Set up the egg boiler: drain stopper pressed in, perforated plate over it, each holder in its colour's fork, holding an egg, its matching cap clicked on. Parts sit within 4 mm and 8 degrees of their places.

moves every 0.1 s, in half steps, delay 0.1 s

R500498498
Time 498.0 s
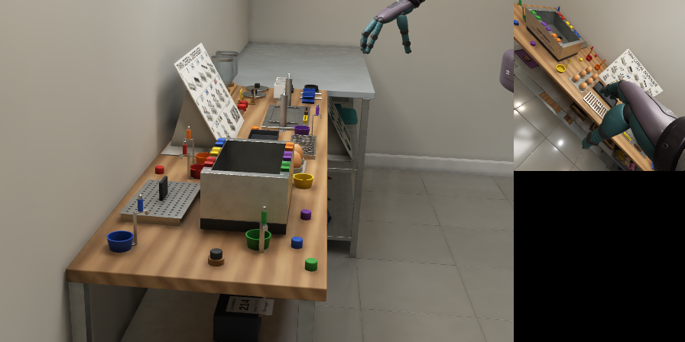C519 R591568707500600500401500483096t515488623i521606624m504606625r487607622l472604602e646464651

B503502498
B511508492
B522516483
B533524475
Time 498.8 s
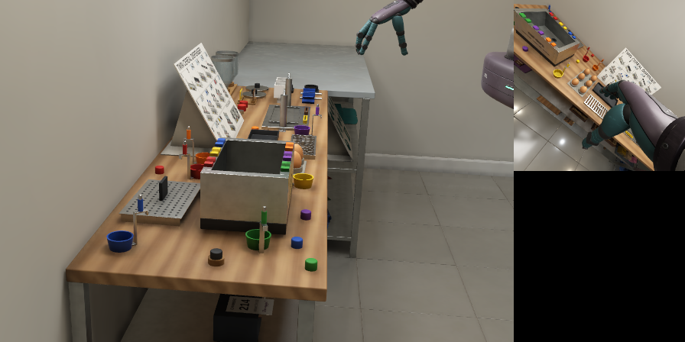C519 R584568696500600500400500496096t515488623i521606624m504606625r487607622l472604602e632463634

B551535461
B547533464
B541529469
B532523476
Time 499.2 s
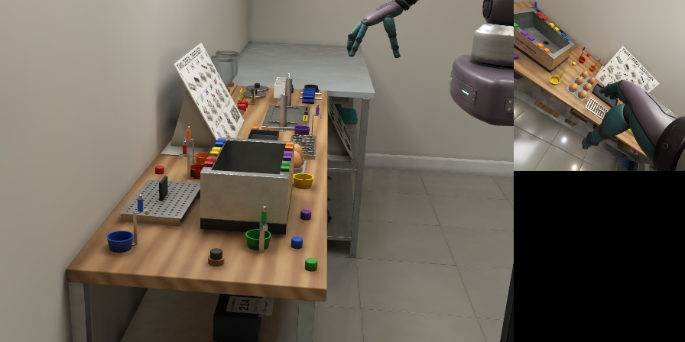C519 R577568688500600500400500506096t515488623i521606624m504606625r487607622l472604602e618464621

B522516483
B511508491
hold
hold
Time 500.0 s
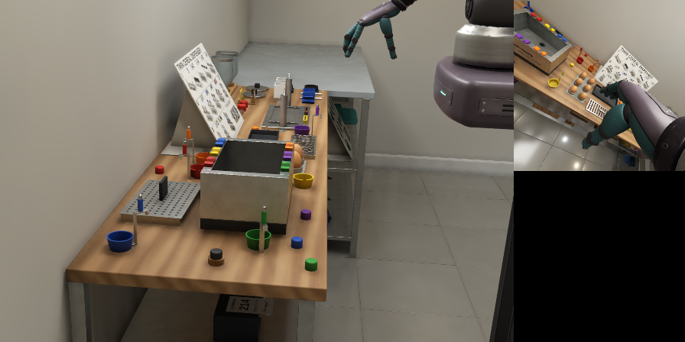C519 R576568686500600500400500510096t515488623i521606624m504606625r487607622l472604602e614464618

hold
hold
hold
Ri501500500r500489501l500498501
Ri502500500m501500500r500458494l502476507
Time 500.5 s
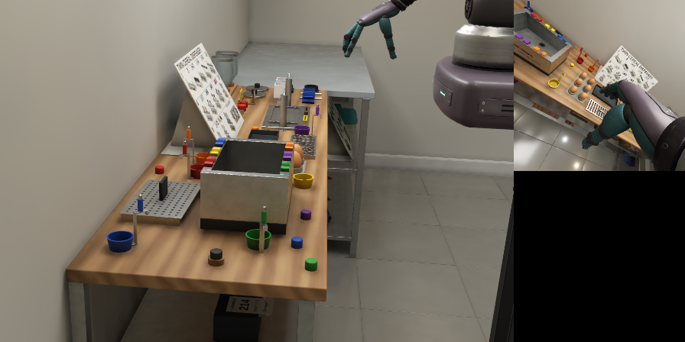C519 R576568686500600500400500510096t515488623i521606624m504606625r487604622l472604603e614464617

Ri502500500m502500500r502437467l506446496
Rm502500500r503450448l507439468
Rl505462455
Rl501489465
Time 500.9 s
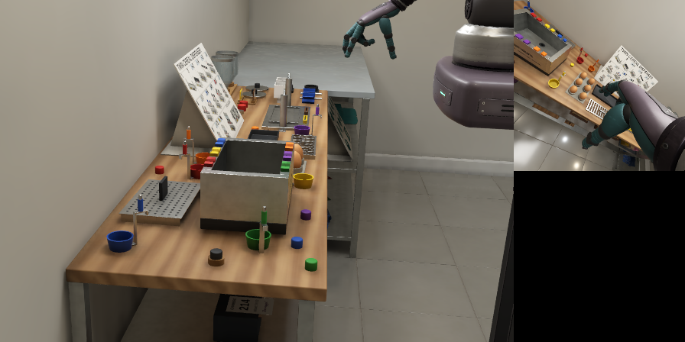C519 R576568686500600500400500510096t515488623i523606624m506606625r490540580l478541586e614464617

Rl500500486
Rt500501500i500499500m500499500r500501495l500501494
R493496487500502500500t500512501i500485501m500488500
R481494470500504500500
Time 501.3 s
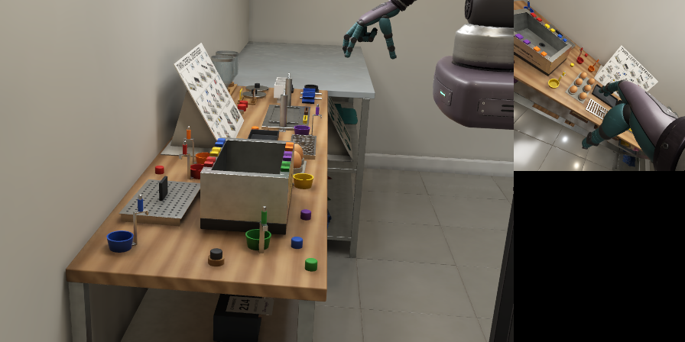C519 R576568685500600500400500510095t515491624i523601625m506603625r490540567l478538560e614463617

R463490439500510500500t500514501i501487500m500488500
R444486409500516500500t500512500i501489500m500488500
R429480383500520500500t500513500i500488500m500488500
R419478367500522500500t500513500i500488500m500488500
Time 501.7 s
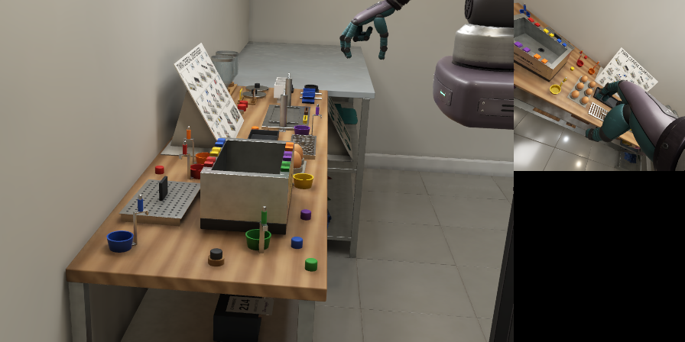C519 R569567676500600500401500516065t515506624i524585625m506588625r490540566l478539560e613459612

R416478361500522500500t500512500i500488500m500488500
R412480359500524500500t500510500i500495500m500488500
R414480357500524500500t500508500i500495500m500495500
R412480357500524500500t500502500m500495500
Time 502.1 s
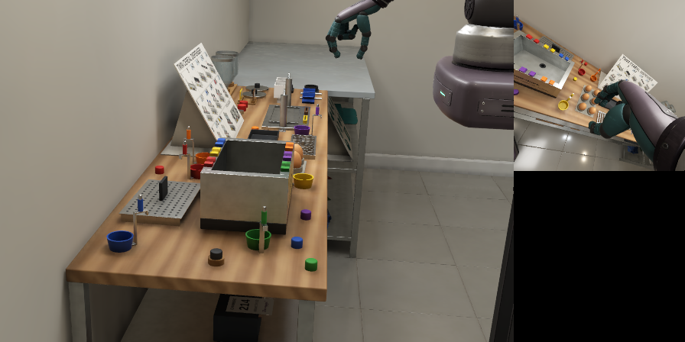C519 R554563651500600500405500530036t515522625i524572625m506572625r490540566l478539560e608447593

R414482357500524500500t500499500i500499500m500499500
R414482357500524500500t501508498i499495499m500493498r500500498l500501499
R423486370500522500500t500502500i500499500m500499500r500500499
R435488389500518500500t500509498i500495499m500496499r500500499l501500499
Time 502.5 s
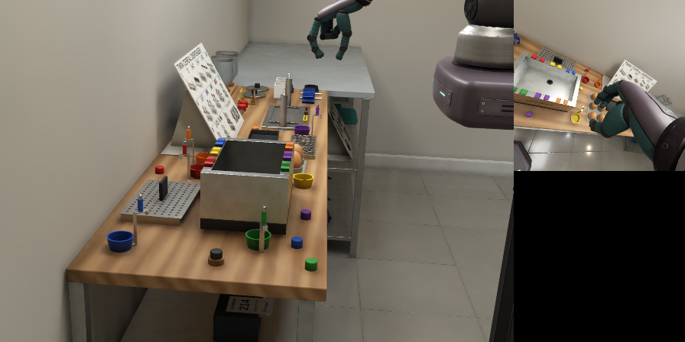C519 R542561631500600500409500541028t516526624i523569625m506568624r490540565l478539559e606442582

R445490407500516500500t499497501i500502501m500502501r500500501l501500500
R451490420500514500500i500502500
R459492435500510500500l500500501
R468494448500508500500
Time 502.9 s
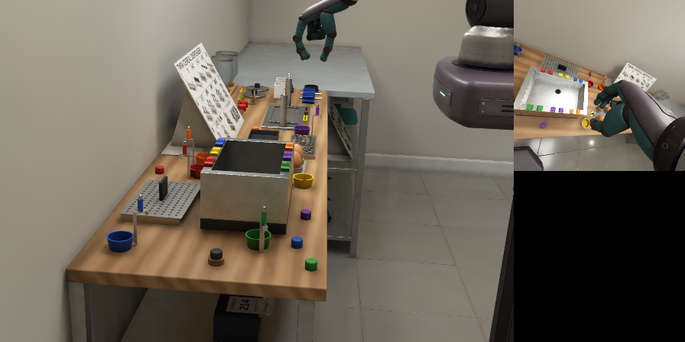C519 R532559614500600500413500550030t515524625i524570625m506569625r490540566l479539559e602440569

R476494461500506500500
R478496465498506500500
R480496465500506500500
R480496465500506500500
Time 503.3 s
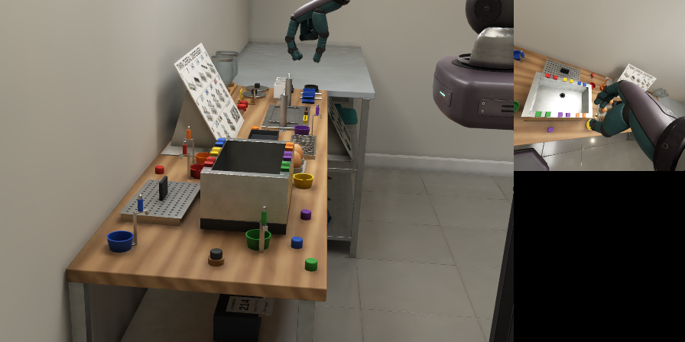C519 R528558609501600500415500552031t515524625i524570625m506570625r490540566l479539560e600439564

R480496465500506500500
R480496465500506502500
R478496463500506500500e484502462
R476496461500506500500e483504458
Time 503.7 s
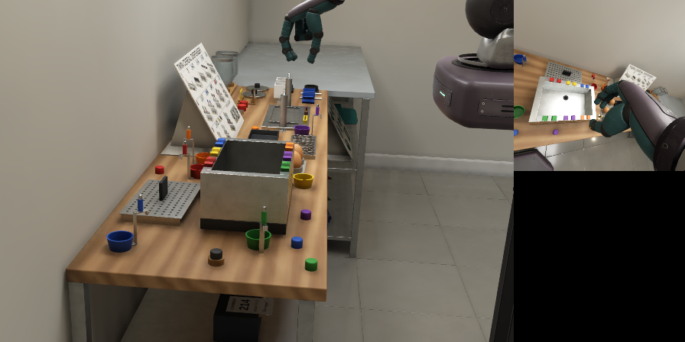C519 R525558603500600500417500555031t515524625i524570625m506570625r490540566l479539560e596439558

R475496459500506500500
R475496459500508500500
R475496459500508500500
R475494459500508500500
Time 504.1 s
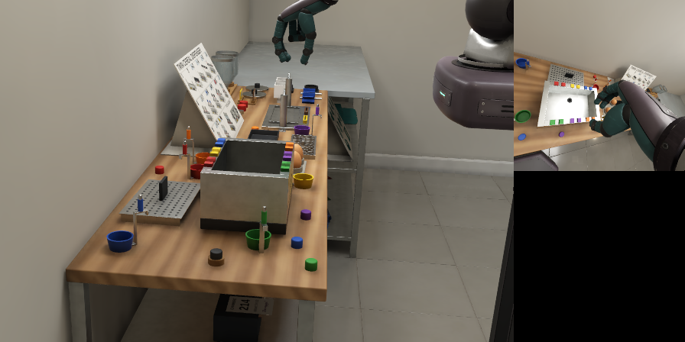C519 R520557596501600500419500559031t515524625i524570625m506570625r490540566l479539560e593440548

R473494455500508502500
R459494435500510502500e481518421
R444494411500514500500e476530394
R431494387500518500500e473546368
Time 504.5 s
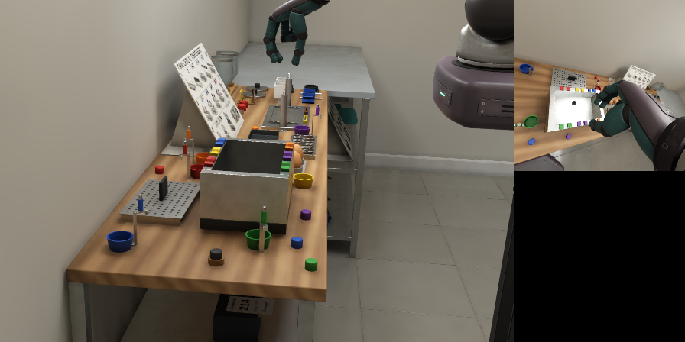C519 R514557586500600500423500563031t515524625i524570625m506570625r490540566l479539560e589443536

R421494372500522500500e475562352
R416498363500524502500e478574350
R414502359500524502500e478584360
R416508361500524500500e478590377
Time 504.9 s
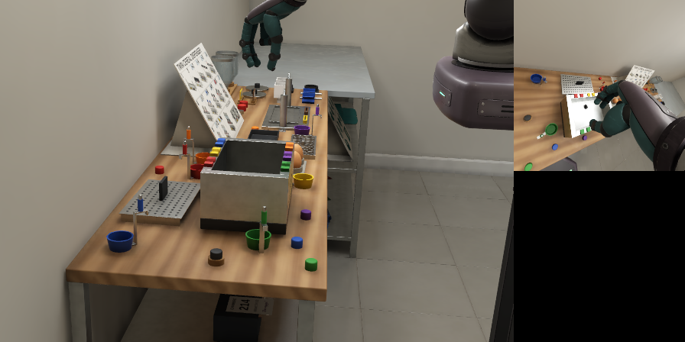C519 R501556565500600500431500573031t515524625i524570625m506570625r490540566l479539560e585454512

R417516365500524500500e474592394
R428526381500520500500e472586414
R441534400500516500500
R460536431500512500500
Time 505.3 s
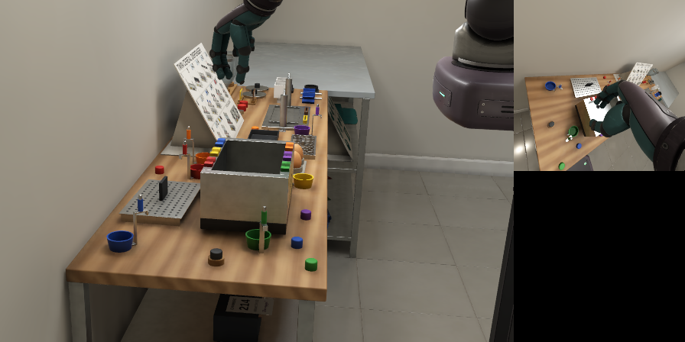C519 R489559546500600501440500580031t515524625i524570625m506570625r490540566l479539560e582465499

R477534459
R490526483
hold
hold
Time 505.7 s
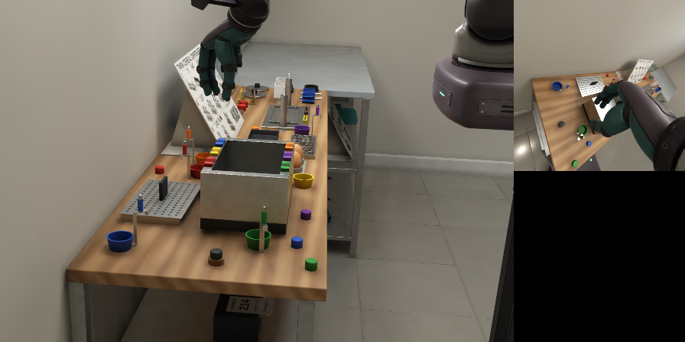C519 R485564539501600501443500582031t515524625i524570625m506570625r490540566l479539560e579473493

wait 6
R504498502
R504496502
hold
hold
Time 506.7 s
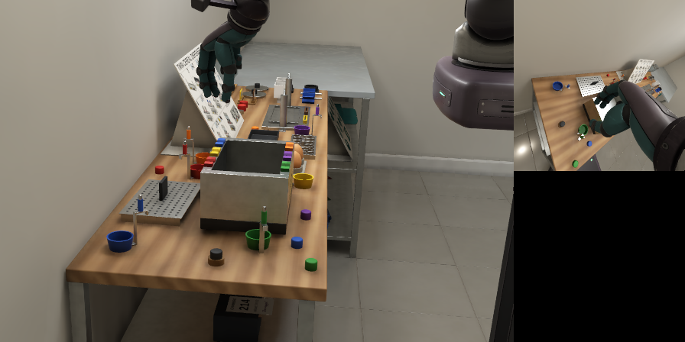C519 R485565539500600501443500582031t515524625i524570625m506570625r490540566l479539560e579474493

R504498502
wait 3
R502504502
R502512502e500514500
R502524502e500526500
R504534502e502540500
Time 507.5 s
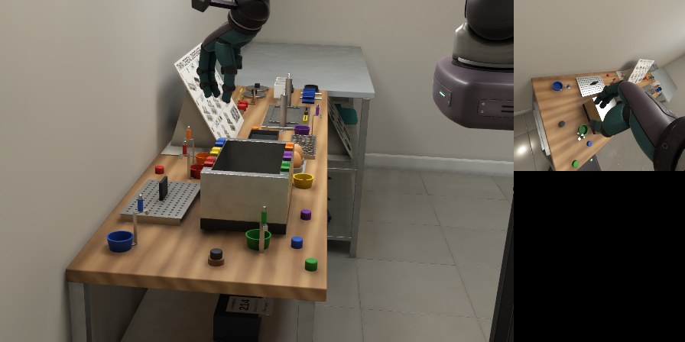C519 R485565539501600501443500582031t515524625i524570625m506570625r490540566l479539560e579474493

R504544502e502548500
R504554502e500556498
R502564502e496562498
R502568502e494564497
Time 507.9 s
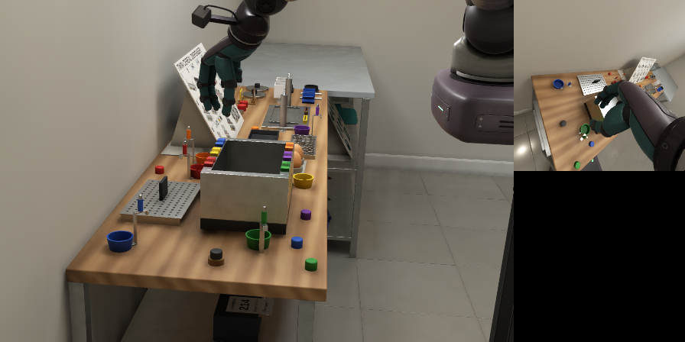C519 R485572539501600501443500582031t515524625i524570625m506570625r490540566l479539560e579481493

R502564502e496562498
R502558502e498558498
R502552502e500554498
R502548502e500552500
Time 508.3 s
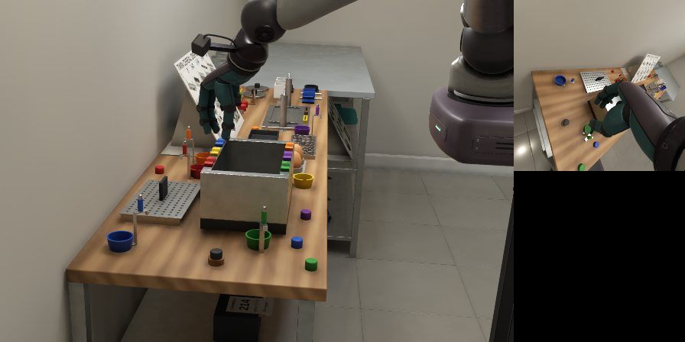C519 R485584539501600501443500582031t515524625i524570625m506570625r490540566l479539560e578493493

R502550502e500554500
R502554502e500556500
R504554502e500558500
R504556502e500558498
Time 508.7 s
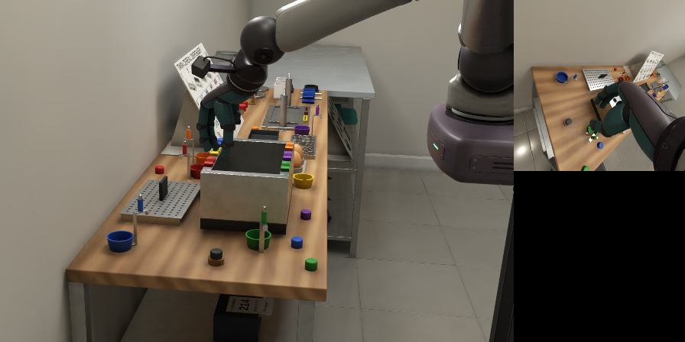C519 R485592539501600501443500582031t515524625i524570625m506570625r490540566l479539560e578499493

R504554502e500556498
R502552500e500554498
R502550500e500554500
R502552502e500556500
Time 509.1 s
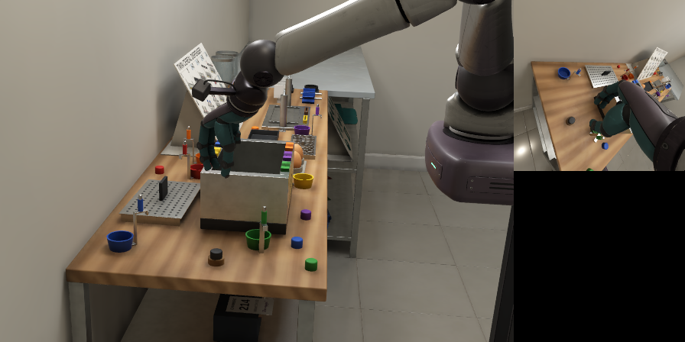C519 R485602539501600501443500582031t515524625i524570625m506570625r490540566l479539560e578511493

R502552502e502556500
R502552502e500556500
R502554502e500556500
R502554502e500556500
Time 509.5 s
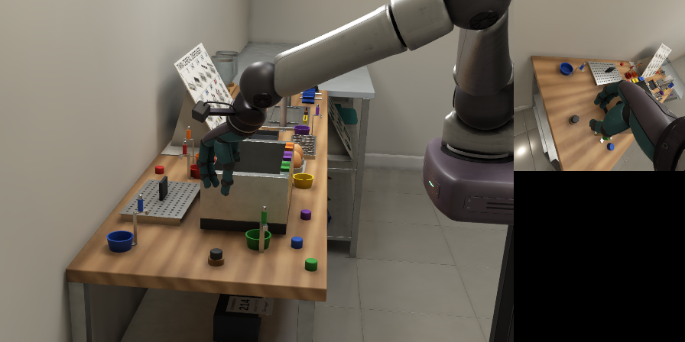C519 R485609539501600501443500582031t515524625i524570625m506570625r490540566l479539560e578517493

R502556502e500558498
R502554502e500556498
R502552500e500556498
R502550500e502554500
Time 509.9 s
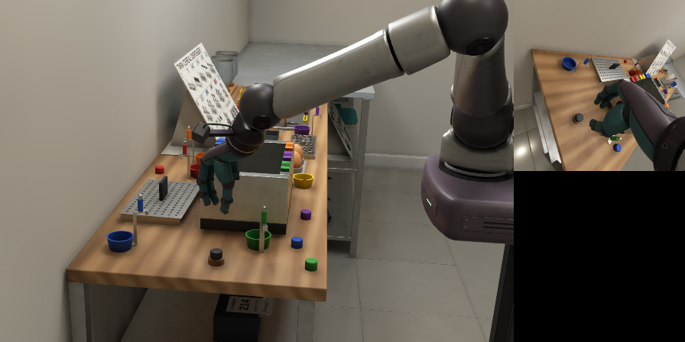C519 R485620539501600501443500582031t515524625i524570625m506570625r490540566l479539560e578529493

R502554500e500556500
R502554502e500556500
R502550502e502554500
R502542502e504552500
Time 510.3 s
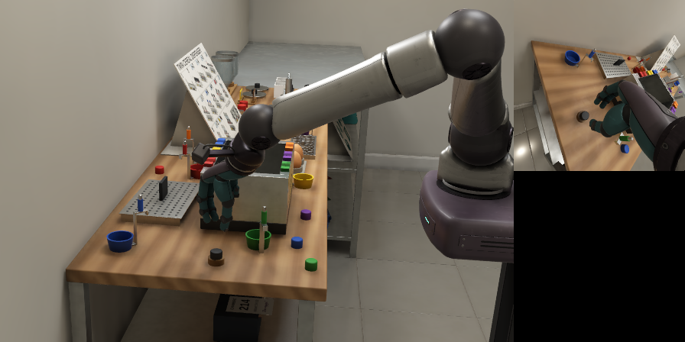C519 R485628539501600501443500582031t515524625i524570625m506570625r490540566l479539560e578537493

R502530502e506540501
R502518500e504526500
hold
hold
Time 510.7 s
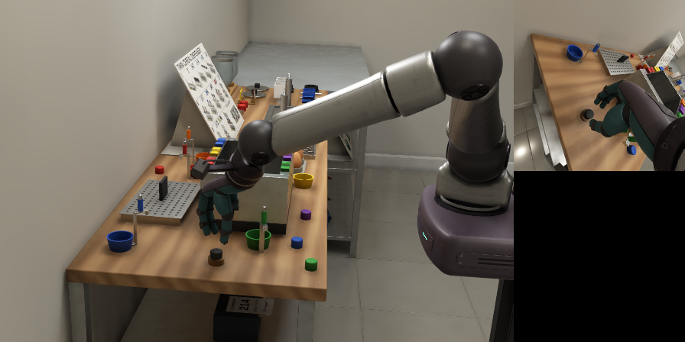C519 R485633539500600501443500582031t515524625i524570625m506570625r490540566l479539560e579542493

hold
hold
R503516504498502502500
R503530508
R503542508
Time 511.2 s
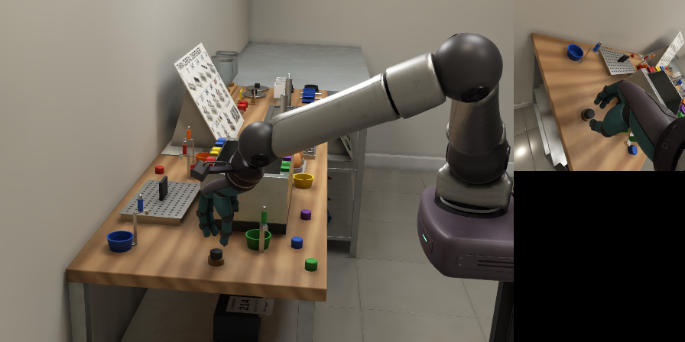C519 R485634539500600500443500582031t515524625i524570625m506570625r490540566l479539560e578543493

R501542506
R502534504
R502524502
R502512502
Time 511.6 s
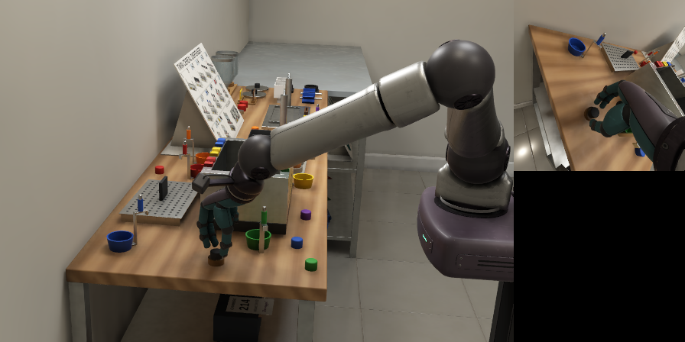C519 R485641540500600500444500583031t515524625i524570625m506570625r490540566l479539560e576546492

hold
hold
hold
Rt500507500i500496500m500495500
hold
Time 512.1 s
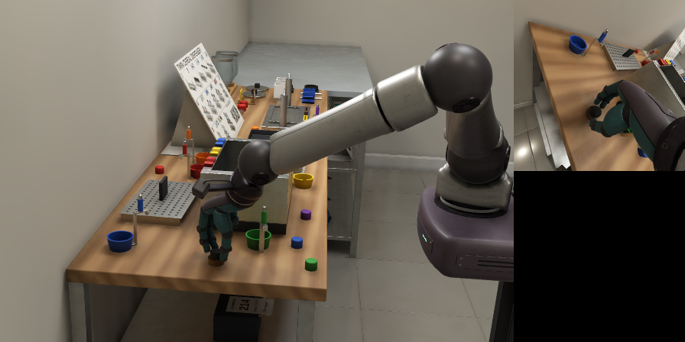C519 R485642540500600500444500583031t515524625i524570625m506570625r490540566l479539560e575546492

Rt500506500m500495500
Rt500505500i500496501m500495500
Rt500505500m500495500
Rt500500499i500495500m500499500
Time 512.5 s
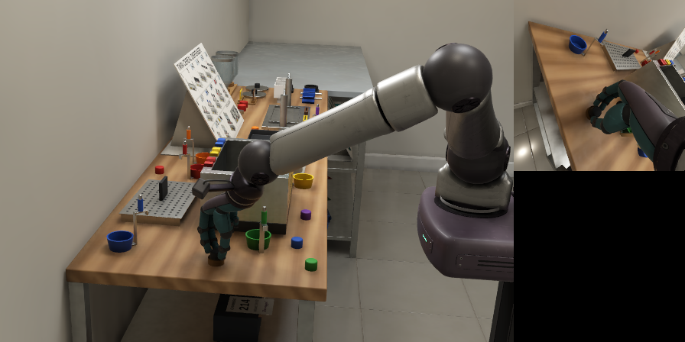C519 R485642540500600500444500583019t515530625i524566625m506564626r490540566l479539560e575546492

Rt501504499i500498499m500498499
Rt501509497i499497498m500496498r500500498l500500498
R502498502t501512497i499497499m500495498r500500497
R502484502t501509498m500496498l501500497
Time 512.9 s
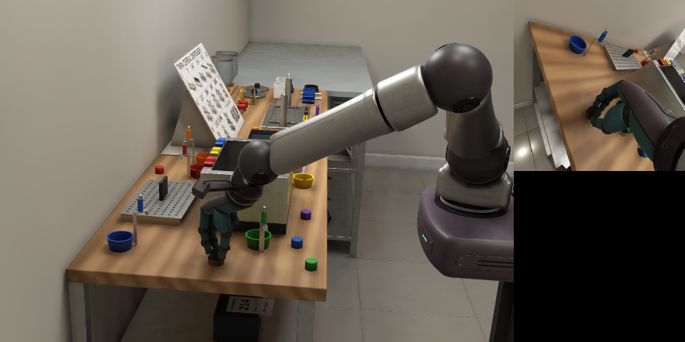C519 R485642540500600500444500583017t515531624i524564625m506563626r490540565l479539559e575546492

R502466502r500500497
R501434506r500500497l501501497
R502404514500502500500r500500497
R506378537500508500500
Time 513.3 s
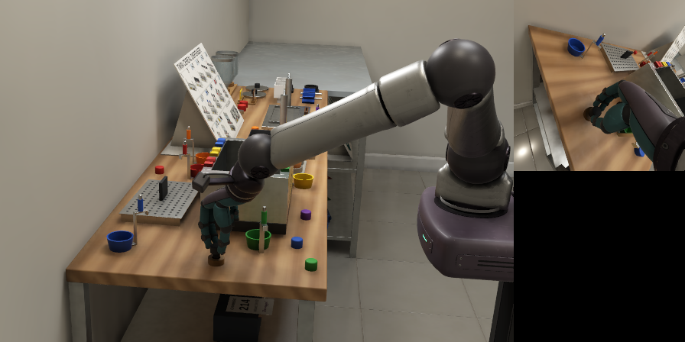C519 R485636540500600500444500583017t515532625i524564626m506563625r490540561l479540555e578542494

R509366561500516500500t500508498m500496499r500501497l500500498
R511370592500524500500
R514386617500528500500t500509498i500495499l500501498
R516410639500534500500t501510497m500495498r499501498
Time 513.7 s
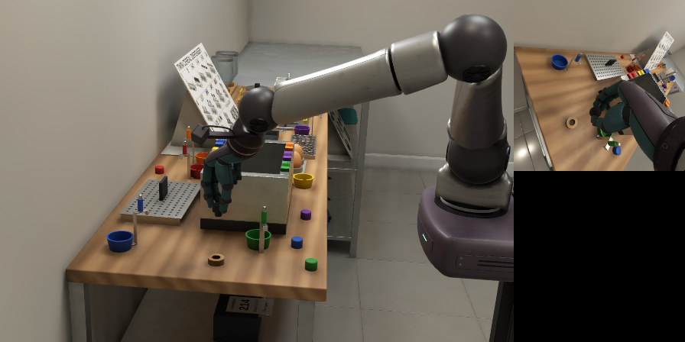C519 R486615550500600500451500587017t515532625i524564626m506563626r491541558l479540553e581533501

R518432651500538500500i499495498l500501499
R519458661500540500500l500501499e441500541
R519480665500542500500t501507498i499496499m500496498r500501499
R519506665500542500500
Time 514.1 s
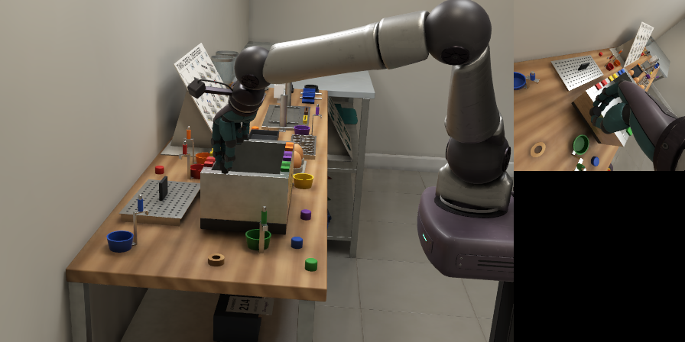C519 R488605571500600499468500595016t515532624i524564625m506563626r490542557l478541552e576531506

R519530661500540500500r500501500
R519562647500536500500m500496499
R515584625500530500500
R512596588502522500500
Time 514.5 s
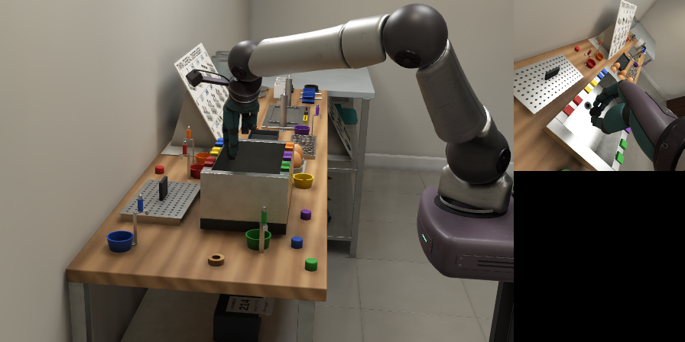C519 R490609597500600499490501599017t515532624i524564626m506563625r490543557l478542552e561535514

R508594555502514500500t501509497m500495498
R507576527t501510497i499495498
R505556513t501511497r500500499
R503530504
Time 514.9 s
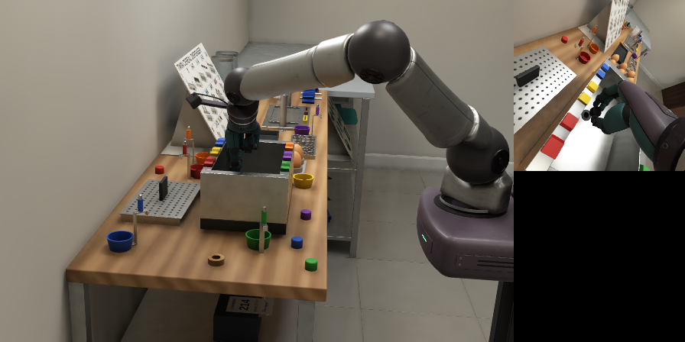C519 R491624608500600500500500600016t515532624i524564626m506563626r490543557l478542552e550542519

hold
R502504500
hold
hold
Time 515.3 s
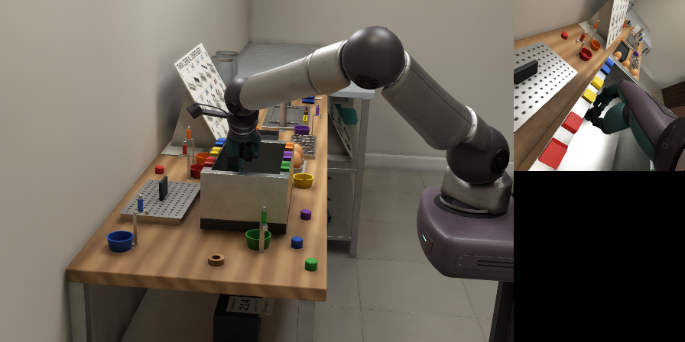C519 R492628609500600500500500600016t515532624i524564625m506563625r490543556l478542551e549544519

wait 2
R502506500
R502514498500500502500
R502520498
R502520498
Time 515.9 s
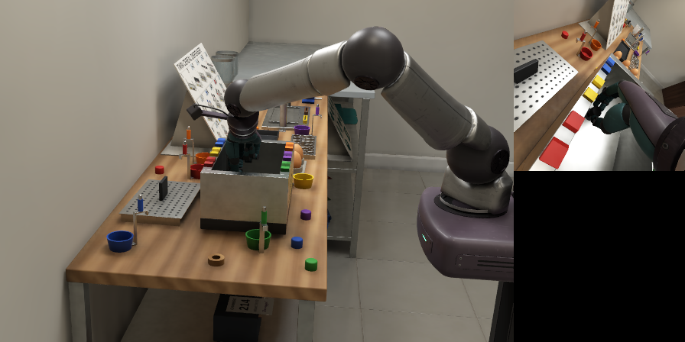C519 R492629609500600500500500600016t515532624i524564625m506563625r490543556l478542551e549545519

R502516500
R502514500
hold
hold
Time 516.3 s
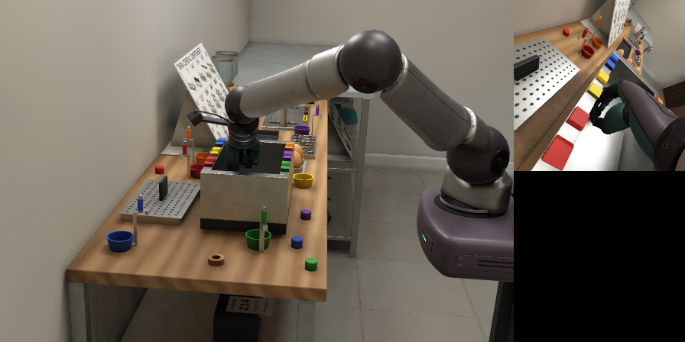C519 R491632608499600500500500600016t515532624i524564625m506563625r490543556l478542551e548546518

hold
R502496500
R502490500
hold
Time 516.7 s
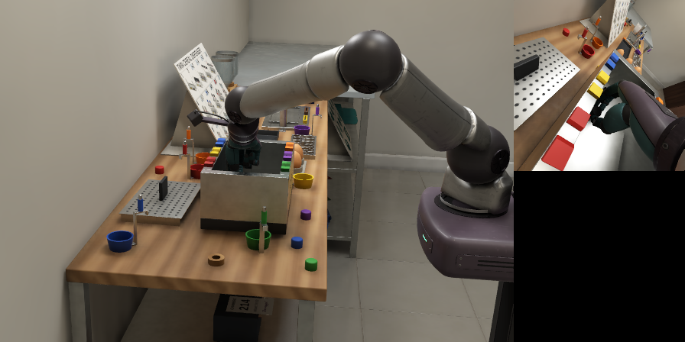C519 R491632608499600500500500600016t515532624i524564625m506563625r490543556l478542551e548546518

R502490502
R504494502
R505496505
hold
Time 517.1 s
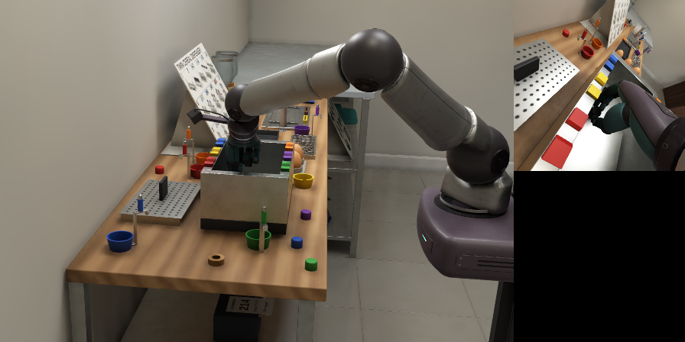C519 R492630608499600500500500600016t515532624i524564625m506563625r490543556l478542551e548545518

R504500502
R502504502
R502508500
R502510502
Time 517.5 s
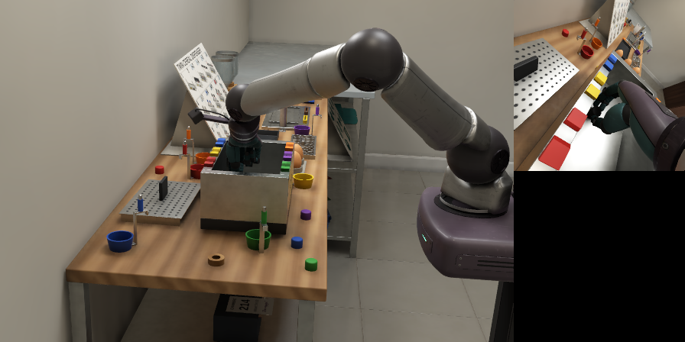C519 R492631609499600500500500600016t515532624i524564625m506563625r490543556l478542551e548545519

R502510502
hold
hold
R502500500
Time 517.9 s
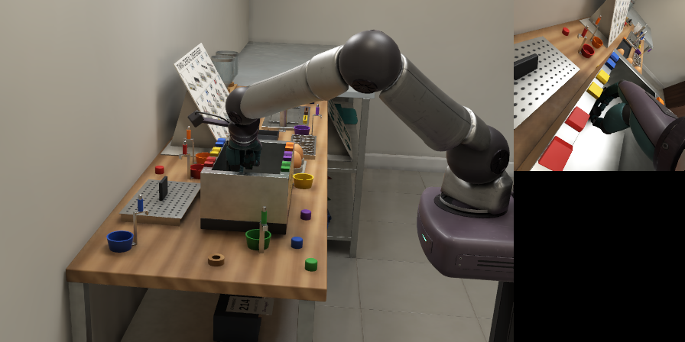C519 R492632609499600500500500600016t515532624i524564625m506563625r490543556l478542551e548546519

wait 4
R502500500
hold
hold
R502504500t500505499i500497500m500497499
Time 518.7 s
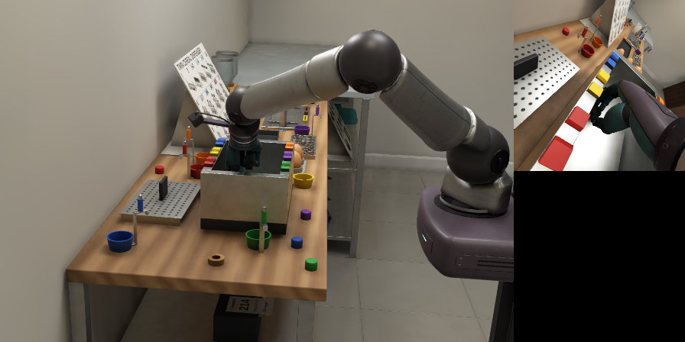C519 R492632609499600500500500600016t515532624i524564625m506563625r490543556l478542551e548546519

R502506500t500499500i500499500m500499500
Rt500498500i500502500m500502500
R502500500t500496500i500504500m500504500
R502486500
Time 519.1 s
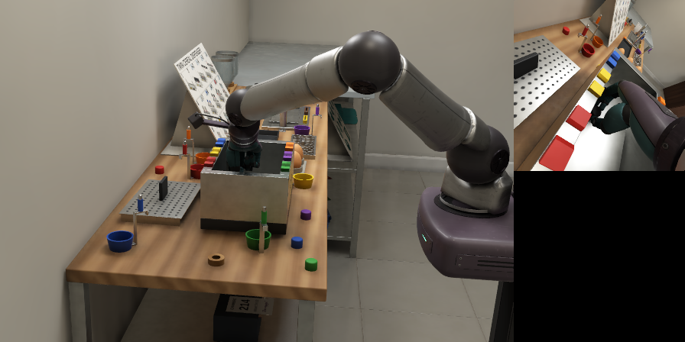C519 R492633609499600500500500600020t515530624i524566626m506565626r490543556l478542551e548546519

R502472504
R500468516i500499500r500498502l500499502
R500476530t500499500r500499504l500499503
R500488536l500499504
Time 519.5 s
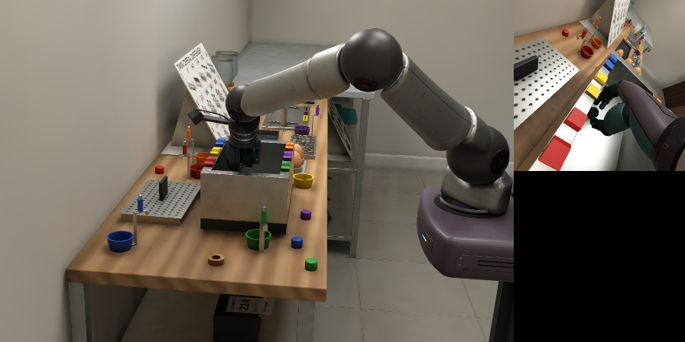C519 R492630609499600500500500600025t515528624i524568626m506567626r490542557l478542552e548545519

R500496532r500499506l500500503
R500508520l501498505
R501518512r500499505l501498503
R501528506r500500502l501499503
